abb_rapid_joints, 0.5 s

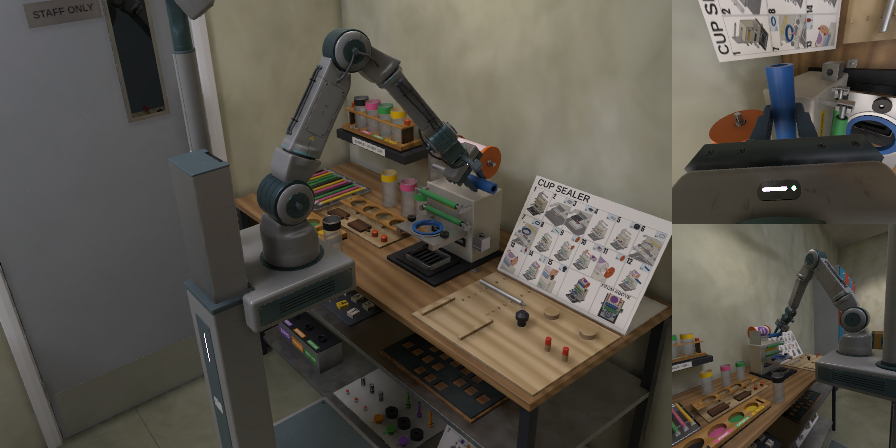R joints 1 26 -14 118 102 14 -19, 631 -95 1037, 64 1 -77, -77 0 -64, 31. Torso joints 589. Base. Camera -618 -1255 1785, 49 75 -46, 82 -57 -7
MoveAbsJ [1.0,26.2,-14.0,117.5,101.7,14.0,-18.6], vmax, fine, tool0;
g_MoveTo 31.0;
Set_torso [589.1];
Set_base [0.0,0.0,0.0];

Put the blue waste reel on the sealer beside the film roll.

MoveAbsJ [-11.1,25.2,-16.2,119.4,115.8,8.9,-24.5], vmax, fine, tool0;
g_MoveTo 19.9;
Set_base [0.1,0.0,0.0];
